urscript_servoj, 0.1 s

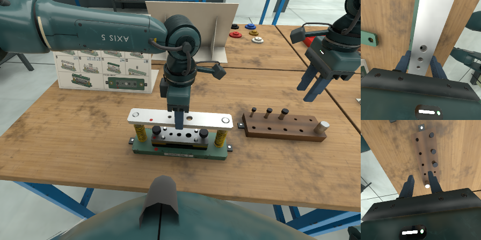R joints 93 70 -79 102 -86 103 -46, 431 -368 1042, 0 0 -100, 98 -18 0, 36. L joints 105 8 -103 92 -76 80 -20, 420 -34 987, 0 0 -100, -98 17 0, 50. Torso joints 395. Base. Head -5 48. Camera 108 -7 1321, 67 -6 -74, -9 -100 0
servoj([1.6152, 1.2151, -1.3714, 1.7877, -1.5003, 1.8004, -0.8084]) # right
rq_move(171) # right
servoj([1.8289, 0.1435, -1.7909, 1.5978, -1.3181, 1.3902, -0.3429]) # left
rq_move(140) # left
set_torso([0.395])
set_base([0.000, 0.000, 0.0000])
set_head([-0.0875, 0.8367])

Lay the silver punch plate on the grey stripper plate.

servoj([1.6152, 1.2157, -1.3712, 1.7887, -1.5002, 1.8002, -0.8081]) # right
servoj([1.8088, 0.1410, -1.8060, 1.6005, -1.3383, 1.3713, -0.3386]) # left
rq_move(163) # left
set_base([0.000, 0.000, 0.0003])
